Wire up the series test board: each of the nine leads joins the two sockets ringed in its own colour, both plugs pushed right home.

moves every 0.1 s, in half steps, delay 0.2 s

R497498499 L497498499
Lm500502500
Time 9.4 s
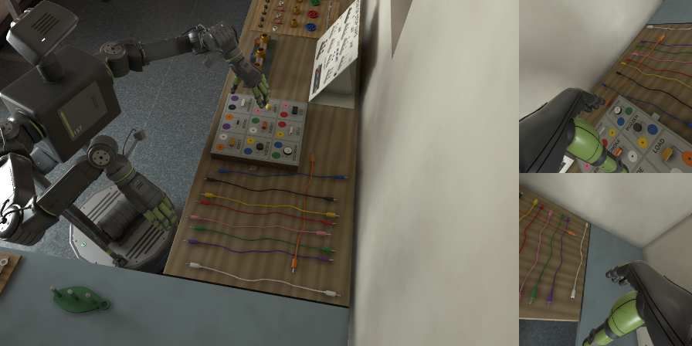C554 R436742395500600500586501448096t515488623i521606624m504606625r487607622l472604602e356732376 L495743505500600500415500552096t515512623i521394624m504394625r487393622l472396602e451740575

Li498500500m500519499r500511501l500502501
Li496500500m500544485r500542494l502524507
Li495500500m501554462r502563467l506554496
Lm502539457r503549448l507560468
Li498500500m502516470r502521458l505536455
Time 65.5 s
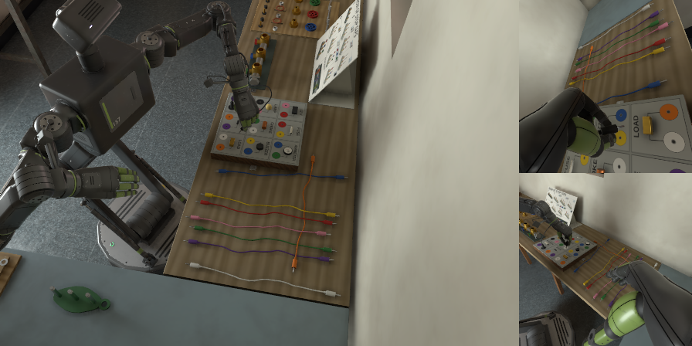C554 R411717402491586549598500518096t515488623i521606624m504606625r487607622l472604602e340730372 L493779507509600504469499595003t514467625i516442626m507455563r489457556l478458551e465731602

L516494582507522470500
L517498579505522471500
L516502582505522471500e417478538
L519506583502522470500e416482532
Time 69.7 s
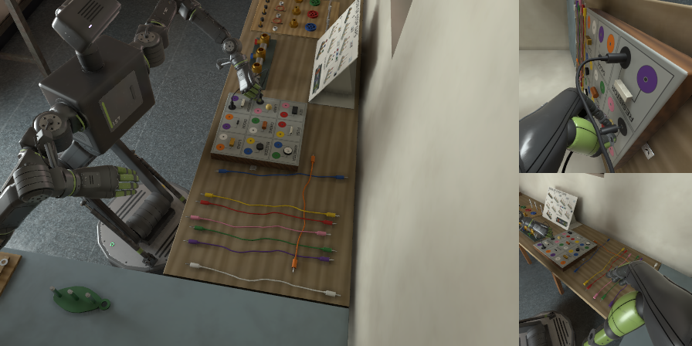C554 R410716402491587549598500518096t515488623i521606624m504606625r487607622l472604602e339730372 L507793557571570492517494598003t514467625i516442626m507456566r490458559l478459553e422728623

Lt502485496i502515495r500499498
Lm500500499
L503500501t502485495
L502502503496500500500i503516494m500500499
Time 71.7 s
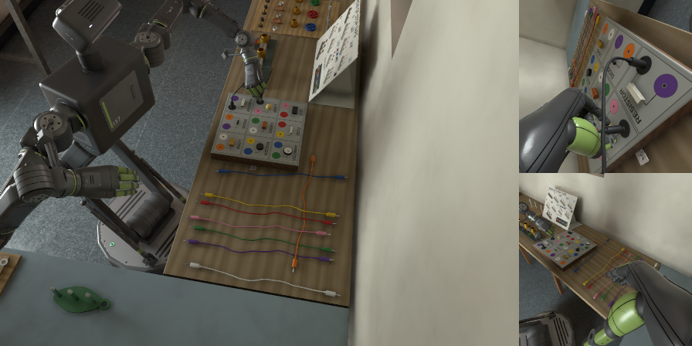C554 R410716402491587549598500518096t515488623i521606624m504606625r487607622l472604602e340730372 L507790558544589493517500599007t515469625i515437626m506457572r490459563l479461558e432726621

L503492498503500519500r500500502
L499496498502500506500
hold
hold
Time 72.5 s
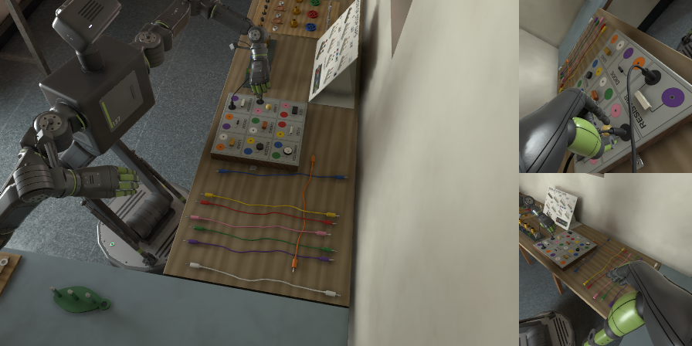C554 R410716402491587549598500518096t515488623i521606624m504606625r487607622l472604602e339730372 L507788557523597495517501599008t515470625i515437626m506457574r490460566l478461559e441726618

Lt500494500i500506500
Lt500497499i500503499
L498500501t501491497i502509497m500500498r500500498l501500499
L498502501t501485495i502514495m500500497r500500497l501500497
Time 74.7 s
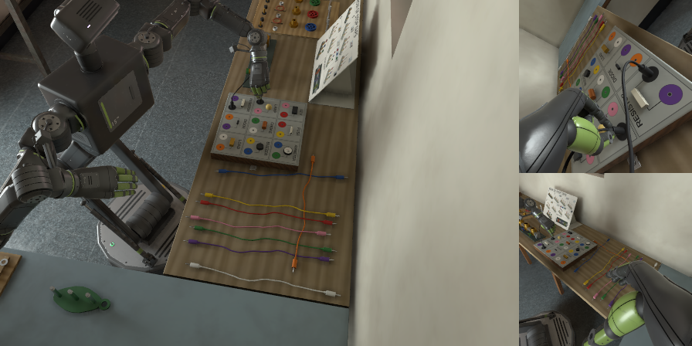C554 R410716402491587549598500518096t515488623i521606624m504606625r487607622l472604602e340730372 L508791558524597494517501599000t515462624i518446624m506455563r490458556l478458551e441726618

L495484503t501512501i498487501r500501506l500501504
L483470503t500508501m500500502r500500504
L476458503502500503500t499502500i499498500m500500502l500500502
L481440503503502512500m500500502
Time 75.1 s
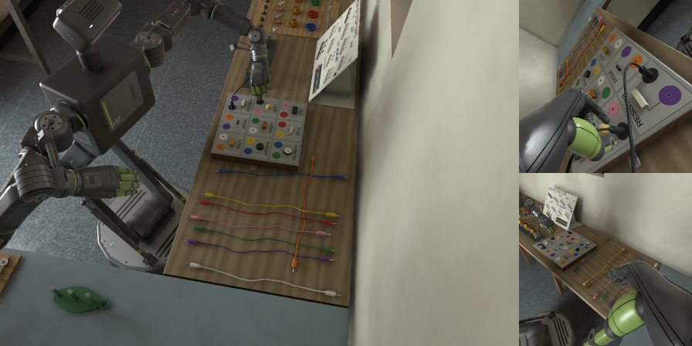C554 R411716402491587549598500518096t515488623i521606624m504606625r487607622l472604602e340730372 L507789558523597495517501599013t515473624i515434625m506456570r490460565l478460557e441726618

L482428490504504521500t500499500m500500502
L476430466505504527500m500500502
L465438441508506531500m500500502
L457458425508506531500
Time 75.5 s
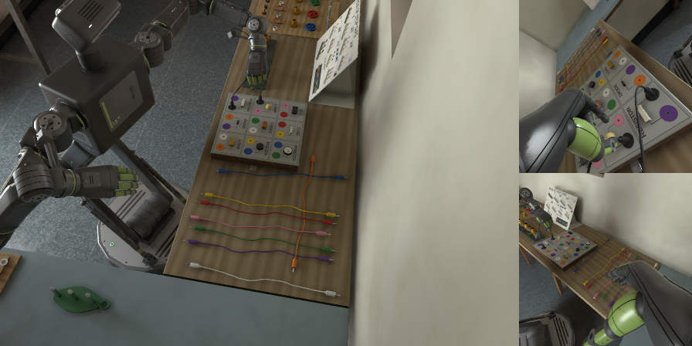C554 R410716402491587549598500518096t515488623i521606624m504606625r487607622l472604602e340730372 L502775557512599497519501598014t515473624i515432625m507456572r490460566l478460559e439725619

L454474420508504528500m500500501
L454484427507504526500
L459490436505504523500
L466494446505504518500
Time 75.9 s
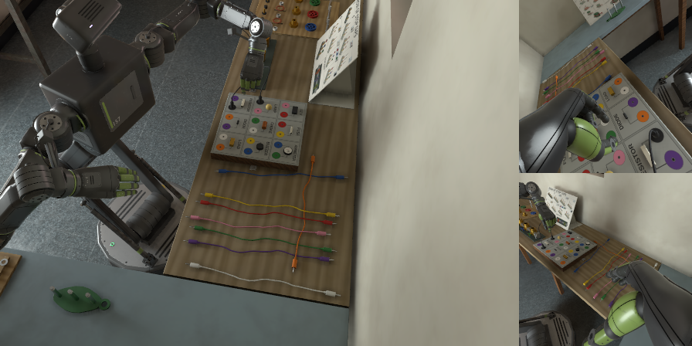C554 R410716402491587549598500518096t515488623i521606624m504606625r487607622l472604602e340730372 L492767541490599503523499597014t515473624i515433625m507456574r490460566l478460559e450726613

L472494456502502515500
L480496468503502512500
L484498479503502508500
L492498491
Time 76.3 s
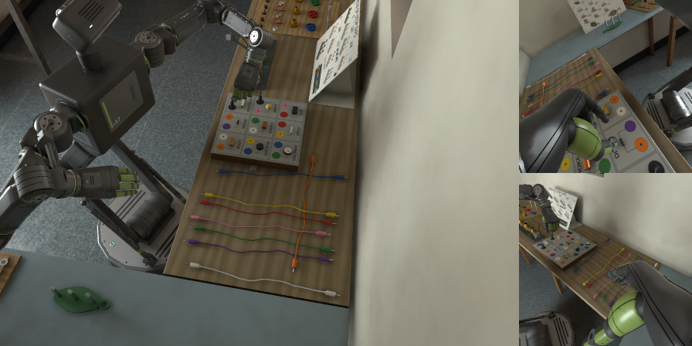C554 R411716402491587549598500518096t515488623i521606624m504606625r487607622l472604602e340730372 L485766530477597506525500597014t515473624i515433625m507457574r490460566l478460559e459727608

hold
hold
hold
hold
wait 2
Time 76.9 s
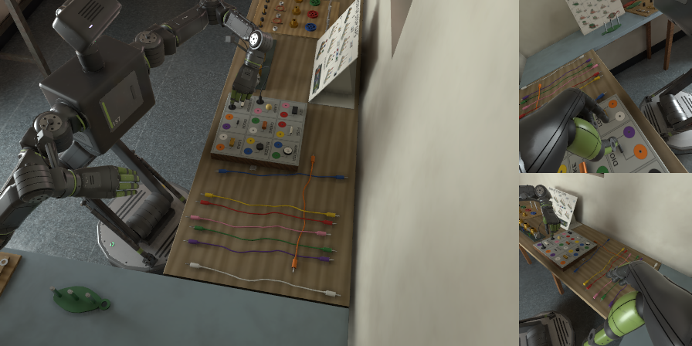C554 R410716402491587549598500518096t515488623i521606624m504606625r487607622l472604602e339730372 L483766528474596508526499597014t515473624i515433625m507457574r490460566l478460559e461728606

B501498501
B505491504
L498498501 B510481509
B516469514
B522459517
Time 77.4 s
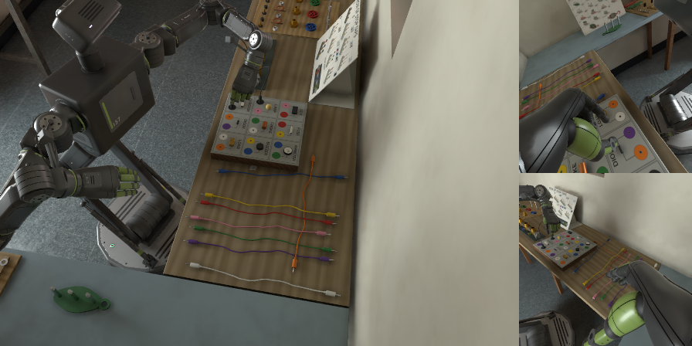C554 R411716401491587549598500519096t515488623i521606624m504606625r487607622l472604602e340730370 L483766528474596507525500597014t515473624i515433625m507457574r490460566l478460559e461728605

B526452521
B529448523
B530446524
B530446524
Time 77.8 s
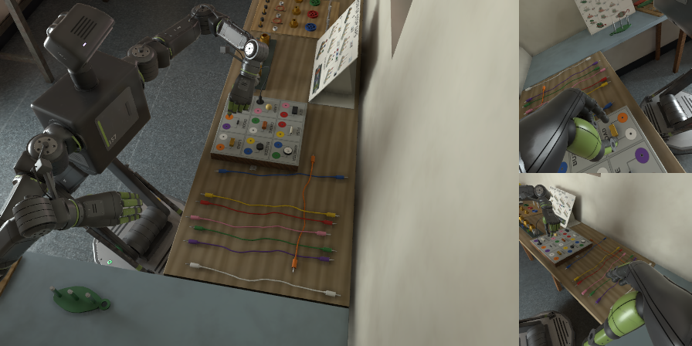C554 R416717380488586549597500524096t515488623i521606624m504606625r487607622l472604602e346730349 L481765511474596506520499598014t515473624i515433625m507457574r490460566l478460559e455728590

B528449523
B525455521
B521462517
B516471513
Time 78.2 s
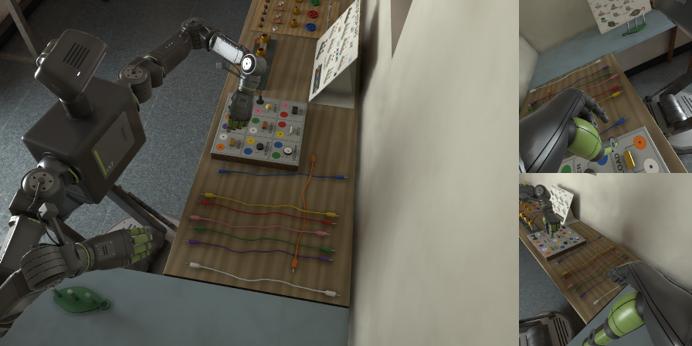C554 R425717357485586548595500531096t515488623i521606624m504606625r487607622l472604602e358730321 L480766492474596504513499599014t515473624i515433625m507457574r490460566l478460559e448728569

B509481508
B503493504
hold
hold
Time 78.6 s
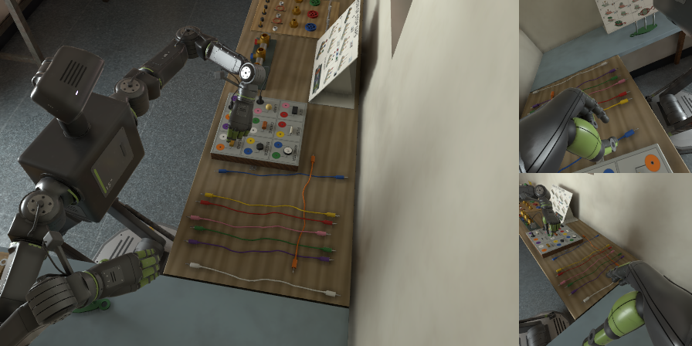C554 R430717345483586548594500535096t515488623i521606624m504606625r487607622l472604602e365730305 L480766483473596503509499600014t515473624i515433625m507457574r490460566l478460559e444728557

hold
hold
L500498493500500500500
hold
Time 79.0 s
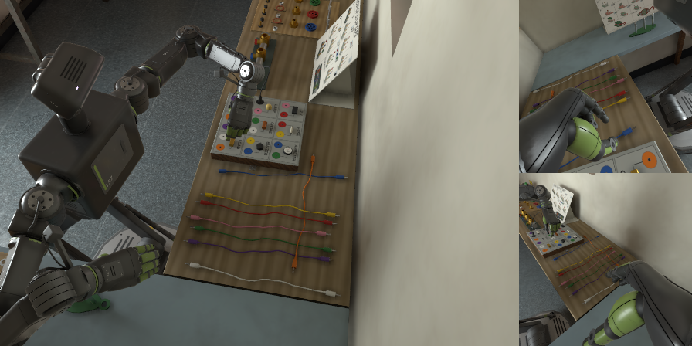C554 R430716348483587547594500535096t515488623i521606624m504606625r487607622l472604602e365730305 L480766485473596503509500600014t515473624i515433625m507457574r490460566l478460559e444728557

hold
hold
L496482498499500503500
L494468487500500504500
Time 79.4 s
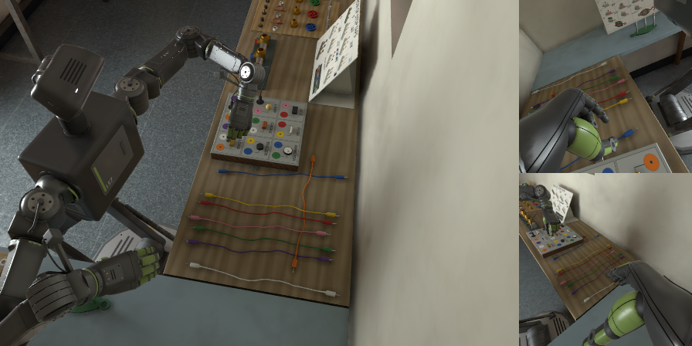C554 R430716347483586547594500535096t515488623i521606624m504606625r487607622l472604602e365730305 L480766484473596503509500600014t515473624i515433625m507457574r490460566l478460559e445728557

L489480464502502511500
L483504440502504518500
L480524423501504521500
L477540418502504522500
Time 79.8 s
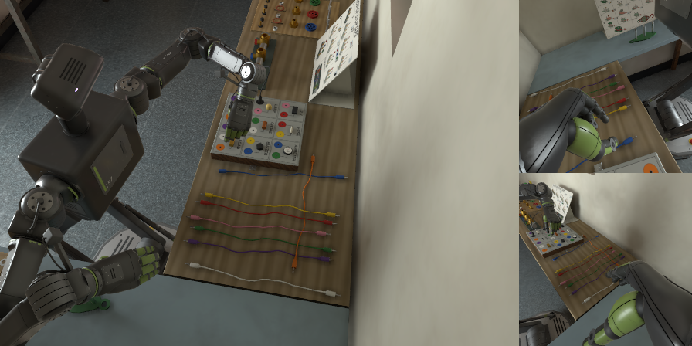C554 R430716347483587547594500535096t515488623i521606624m504606625r487607622l472604602e365730305 L478762478467594504510500599014t515473624i515433625m507457574r490460566l478460559e448728555

L476556421503504524500
L477568430503504524500
L479578447503504524500e538534455
L481584462502502522500e530534457
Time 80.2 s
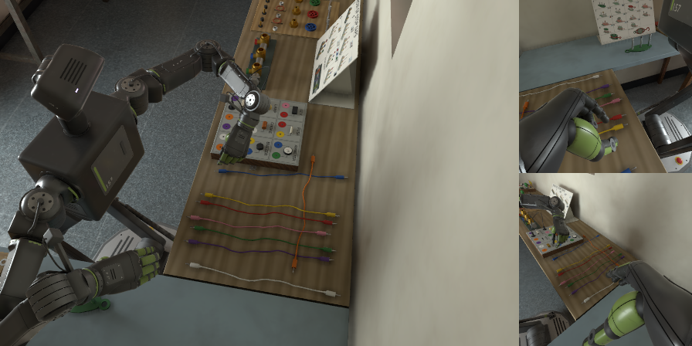C554 R430717347483587547594500535096t515488623i521606624m504606625r487607622l472604602e365730305 L473772461451587507514500599014t515473624i515433625m507457574r490460566l478460559e461732544

L484580475503502519500
L487572482503502517500
L491562489501502513500
L491550494500502512500
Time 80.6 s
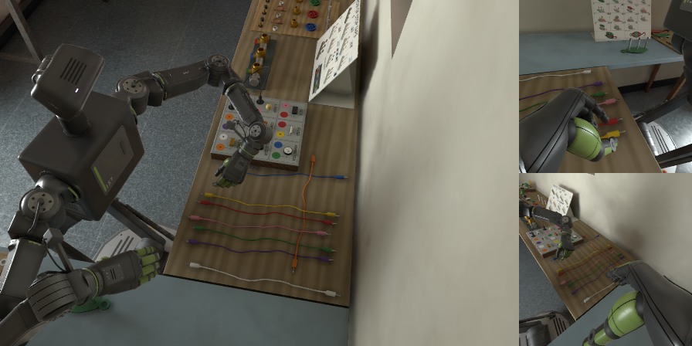C554 R430716347483586547594500535096t515488623i521606624m504606625r487607622l472604602e365730305 L469790453437577511516500599014t515473624i515433625m507457574r490460566l478460559e468740535

L493538497501502509500
L494526499502502506500
L498514501
hold
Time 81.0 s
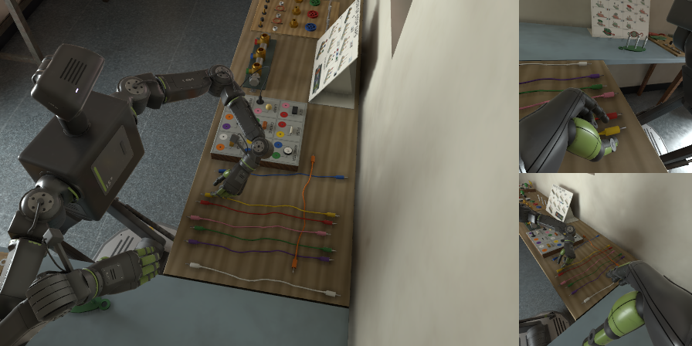C554 R430716347483586547594500535096t515488623i521606624m504606625r487607622l472604602e365730305 L468800451431571512518500598014t515473624i515433625m507457574r490460566l478460559e470747530

hold
hold
hold
L490504499
L483512496
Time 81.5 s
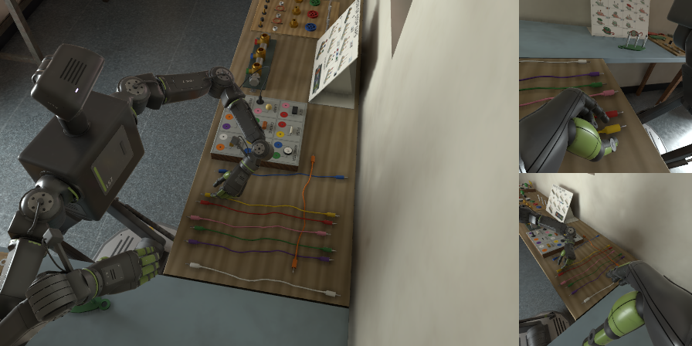C554 R430716347483586547594500535096t515488623i521606624m504606625r487607622l472604602e365730305 L468801451431571513518500598014t515473624i515433625m507457574r490460566l478460559e470749529

L482520497
L485522498500498500500e500502500
L490518499
L496512500
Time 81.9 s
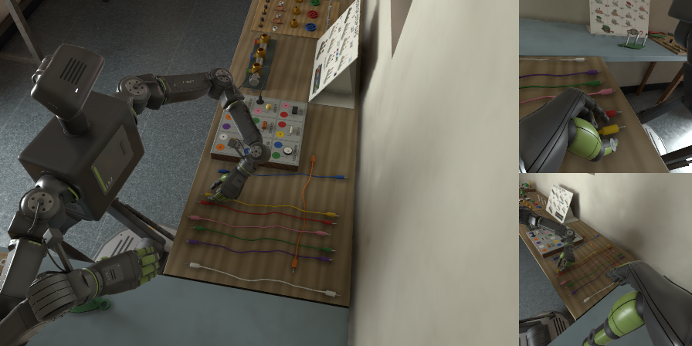C554 R430717347483586547594500535096t515488623i521606624m504606625r487607622l472604602e365730305 L465805450431571513518500598014t515473624i515433625m507457574r490460566l478460559e470750529

hold
hold
L496504500t499495500i500504500
L494502499
L494502499t499494500
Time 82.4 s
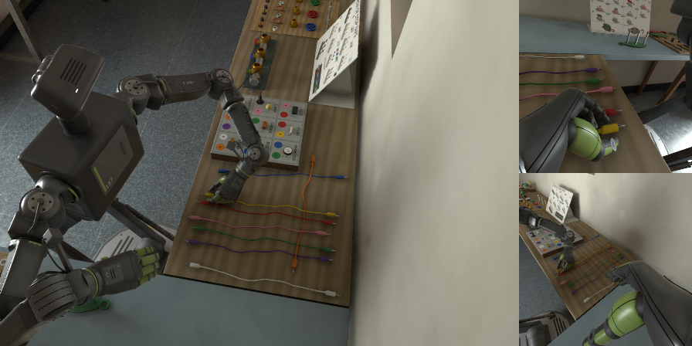C554 R430716347483586547594500535096t515488623i521606624m504606625r487607622l472604602e365730305 L464807450430571512517500599013t516473625i515433625m507457574r490460566l478460559e470750528

L494502499t499494499i500504500
Li500504500
Lt498495500
Li501504500
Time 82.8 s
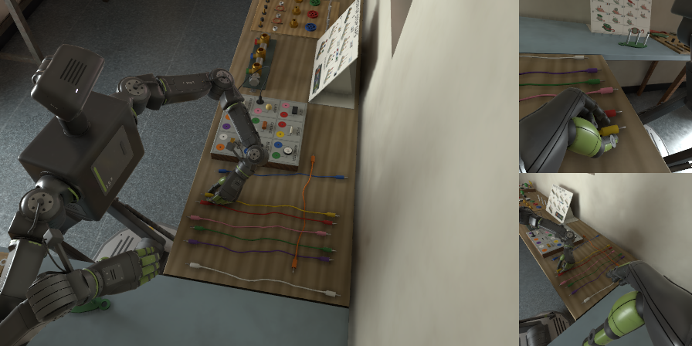C554 R430717347483586547594500535096t515488623i521606624m504606625r487607622l472604602e365730305 L464807449430571512517500599006t517468625i515437625m507456574r490460566l478460559e470750528

Lt499500500i500501500
L498500504t499496498i500505498m500500499r500500499
L497496502t499492497i501509497m500500497r500500497l501500498
L498490504t500490496i502511496
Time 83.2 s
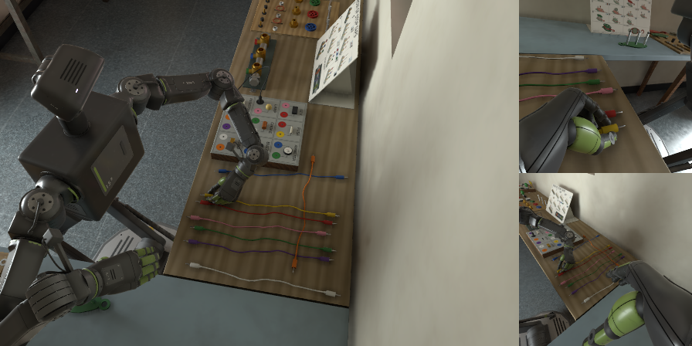C554 R430717347483586547594500535096t515488623i521606624m504606625r487607622l472604602e365730305 L464807449430571512517500599002t516465625i516439626m507456574r490460566l478460559e470750528

L499484503t500493498i501507498m500500497r500500497l501499497
L500478500t501496499i501504499m500500497r500500497
L498474501m500500497r500500497l500500498
L498482501m500500497l500500498
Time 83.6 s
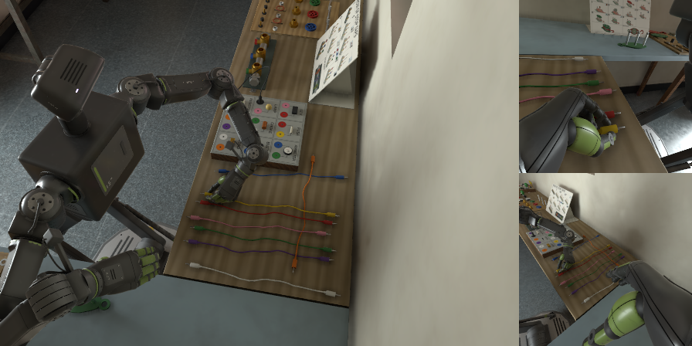C554 R430716347483586547594500535096t515488623i521606624m504606625r487607622l472604602e365730305 L464805449430571512517500599001t515465624i516441625m507456570r490460563l479460556e470749529

Li500504499r500499498
hold
L499498503
L499496503499500498500t501495498i501506498
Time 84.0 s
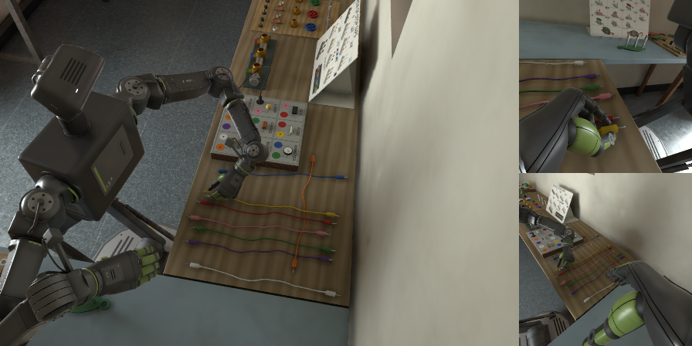C554 R430716347483586547594500535096t515488623i521606624m504606625r487607622l472604602e365730305 L463802449431571512517500599002t515465624i516440625m507456567r490460560l479460554e470748529

L502480506498500494500t501493498m500500499r500499499l500500499
L506462510498498489500i501507498m500499498r500499498l500499499
L516446521497494481500l500499499
L525440532495492470500m500500498r500499498l500499499
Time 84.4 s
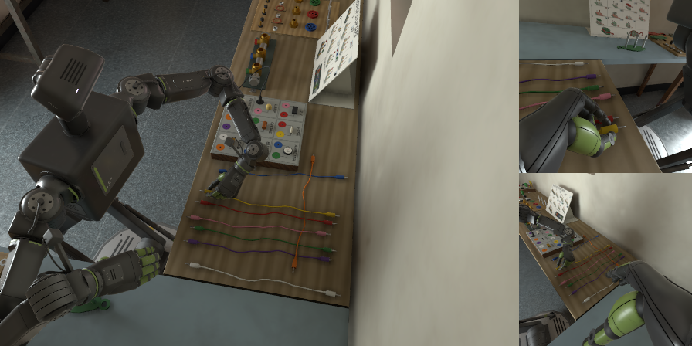C554 R430717347483586547594500535096t515488623i521606624m504606625r487607622l472604602e365730305 L464800449432572512517500599001t516465624i516441625m507456567r490459559l479460554e470747530

L535450544495492465500
L543462553495492465500t501491498i501508498l500500499
L545470557495492465500t501493498i501506498
L548474557495492463500
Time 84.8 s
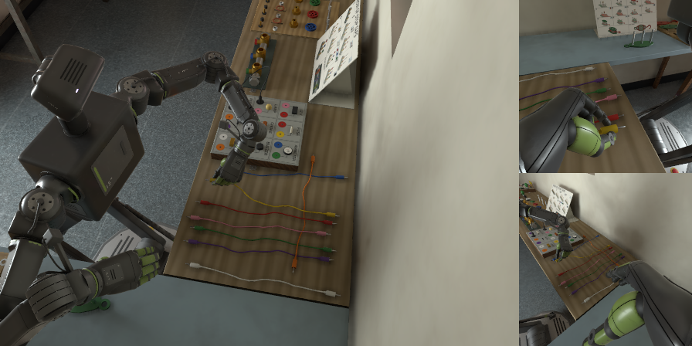C554 R430716347483586547594500535096t515488623i521606624m504606625r487607622l472604602e365730305 L470790456448585506512500599002t516465624i516441625m507456564r490457557l478458552e464739540

L548478557495492463500t501492497i501508497m500499499
L548480557498492463500t501493498i501507498
L548482557498492463500
L548482557498492463500i501506498
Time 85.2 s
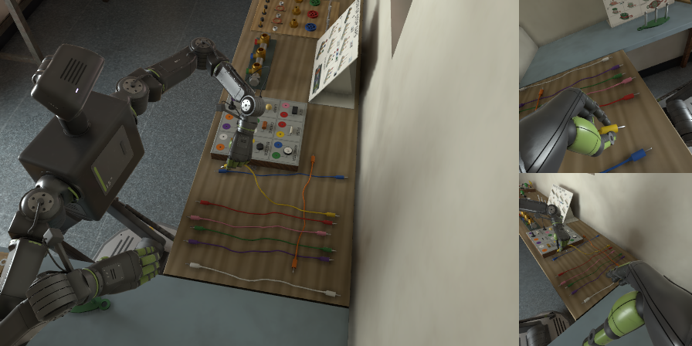C554 R430717347483586547594500535096t515488623i521606624m504606625r487607622l472604602e365730305 L481784468473596501505501600001t516464624i516441625m507455564r490457557l478459552e454734550

L546484558498492463500
L548486557500492462500
L548488557501492464500
L548490557501492464500
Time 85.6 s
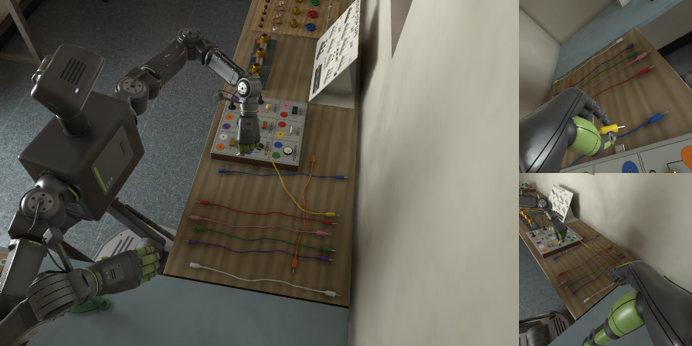C554 R430716347483586547594500535096t515488623i521606624m504606625r487607622l472604602e365730305 L493781481501600499499501600002t516464624i516441625m507455563r490457557l478459552e443729557

L550494556501492464500
L550496556502492461500
L550500556502492461500
L547506556503492463500
